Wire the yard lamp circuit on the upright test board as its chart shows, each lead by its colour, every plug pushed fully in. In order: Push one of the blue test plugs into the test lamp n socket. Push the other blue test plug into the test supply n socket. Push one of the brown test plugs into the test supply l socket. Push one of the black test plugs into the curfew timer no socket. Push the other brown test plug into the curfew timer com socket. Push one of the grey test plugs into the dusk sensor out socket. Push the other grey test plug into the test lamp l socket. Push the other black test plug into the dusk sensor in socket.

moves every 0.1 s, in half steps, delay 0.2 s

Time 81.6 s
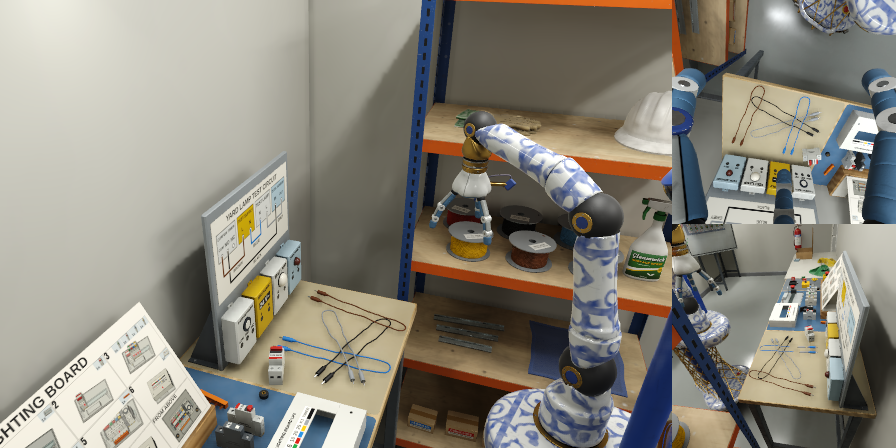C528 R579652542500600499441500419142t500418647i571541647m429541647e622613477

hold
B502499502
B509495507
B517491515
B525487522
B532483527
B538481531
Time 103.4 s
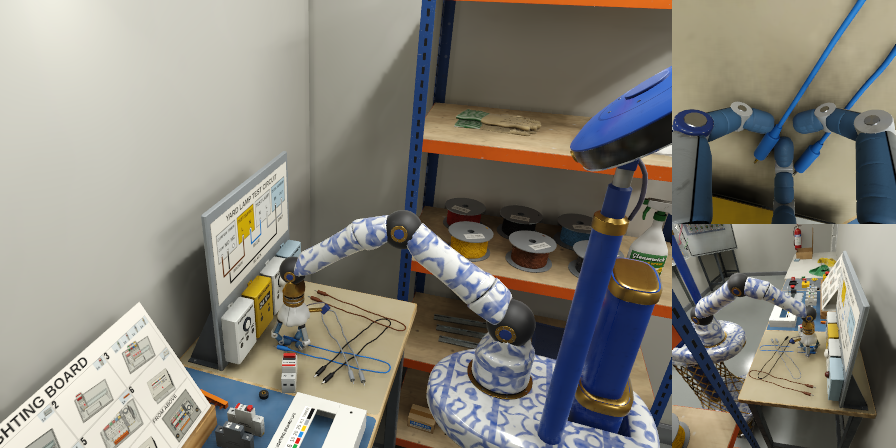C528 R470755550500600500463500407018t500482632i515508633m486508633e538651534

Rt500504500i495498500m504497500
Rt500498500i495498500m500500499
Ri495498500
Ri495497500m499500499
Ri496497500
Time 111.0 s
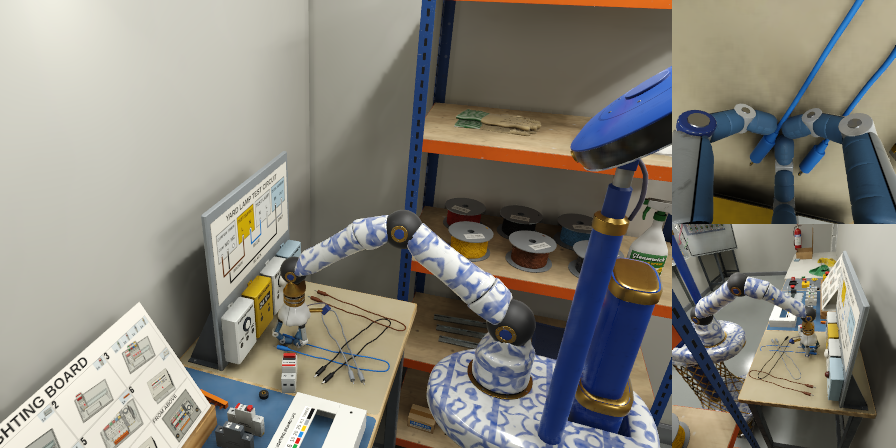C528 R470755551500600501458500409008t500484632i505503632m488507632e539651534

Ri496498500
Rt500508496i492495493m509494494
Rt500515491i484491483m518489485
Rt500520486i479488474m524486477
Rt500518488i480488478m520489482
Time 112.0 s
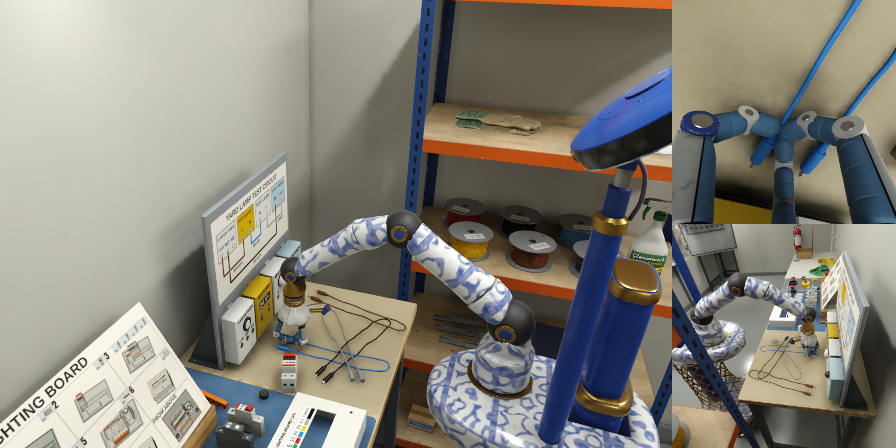C528 R470756551500600501458500409000t500487632i502502632m492505631e538651534

R500494500t500509494i489493490m510494492
R500482502t500511493i486491487m512493490
R500452502t500509494i489493490m510494492
R502422500500498500500
R509400505500494500500
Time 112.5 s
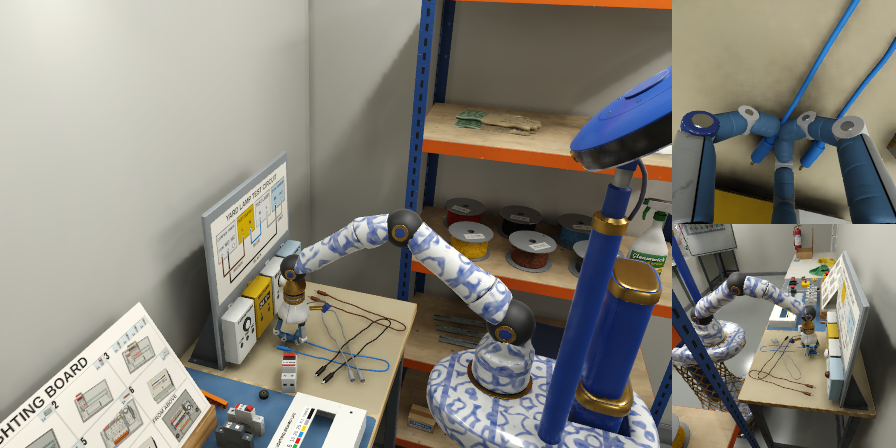C528 R470754551500600501458500409000t500487632i501502632m492505631e539650534

R519394515500492502500t500510494i487492489m511493491
R542414536503492506500t500512492i485491486m514492489
R560446555506492509500t500514491i483489483m516491486
R544494572504492513500t500515489i481488480m518490483
R515534577504494513500t500517487i479487477m520488481
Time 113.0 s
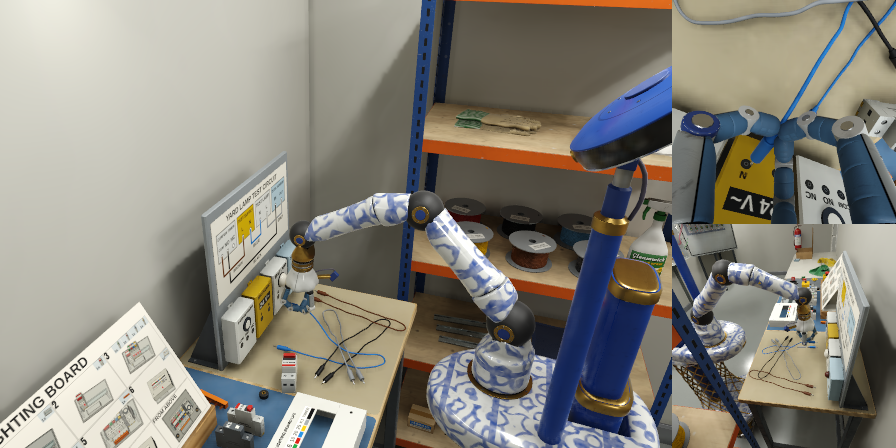C528 R476728557496600502464501407000t500487632i501502632m492505631e550638533

R484548560503496508500t500514490i482489482m517490485
R465542534503498504500t500513491i483489483m516491486
R470528515t500515489i481488480m518490483
R485514507t500517487i479487477m520488480
R494504501500502502500t500516488i479487478m520489482
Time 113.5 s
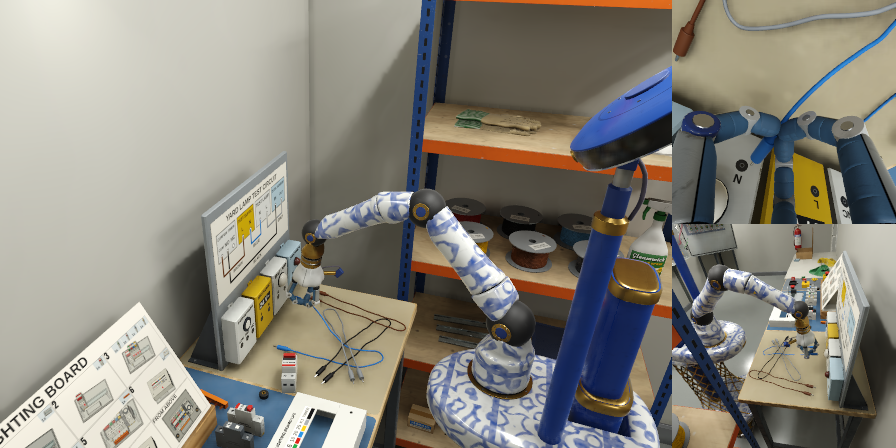C528 R475737572488599504468500405000t500488632i502502632m492505631e553640540

Rt500513491i483489484m515491487
Rt500509495i488492490m511494492
R502498500
R500498502
R495500505t500510494
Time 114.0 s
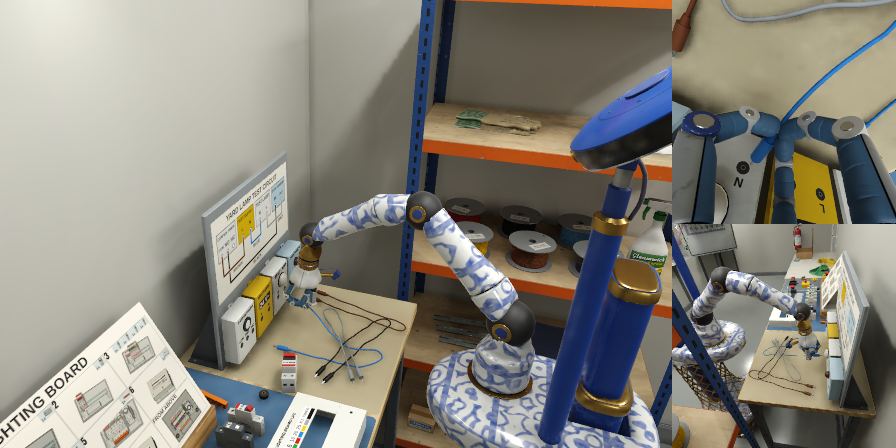C528 R474738572487599505467500406000t500488632i501502632m492505632e551642541

R491502508500498500500
R487504508502496502500
R484504511
R485504509
R489504506
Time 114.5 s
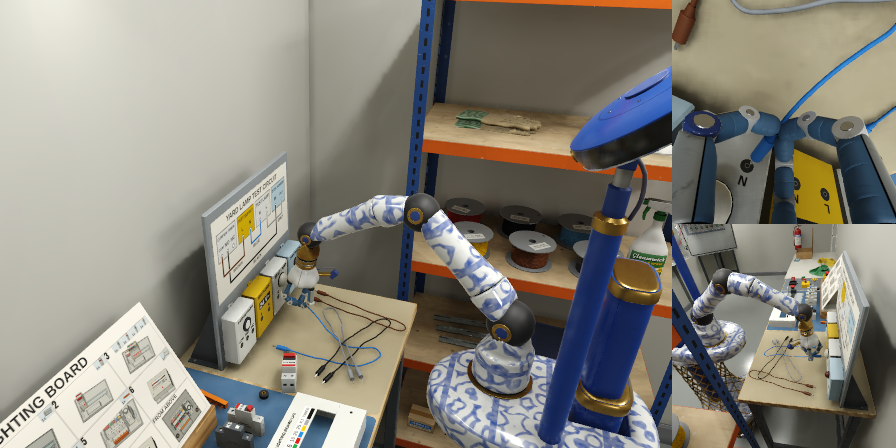C528 R472738574486599505469501405000t500488633i501502633m492505632e550643541

R490504504
R490504502500498502500
R492500501501498506500
R494496503504500512500
R496494503507500517500
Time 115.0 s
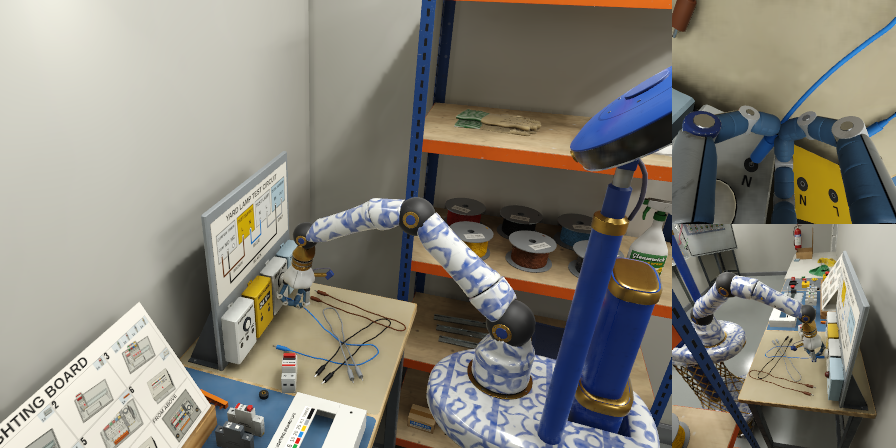C528 R468740575485599505469501405000t500488633i501502633m492505632e548646542

R496492501508500523500t500512492i485490486m514492489
R496492501509500527500t500513490i483489483m516491486
R496494503511500527500t500515488i481488480m518489483
R498498500508500521500t500517487i479487477m520488481
R500498498504500513500t500516488i480487478m519489482
